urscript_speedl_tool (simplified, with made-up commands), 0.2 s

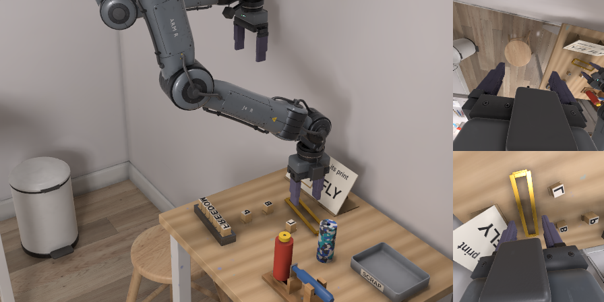R 216 929 1333, -1 100 0, -91 -1 -41, 54. L 75 668 1672, 0 100 0, 55 0 -83, 94. Base. Camera 1789, 1 51 86, 100 -1 0

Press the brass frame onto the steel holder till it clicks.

right: speedl(in_tool([0.005, -0.003, 0.091, 0.00, 0.00, 0.00]), a=5)
right: rq_move(108)
left: speedl(in_tool([0.000, 0.000, 0.000, 0.00, 0.00, 0.00]), a=5)
left: rq_move(0)
set_base([0.000, 0.000, 0.00])
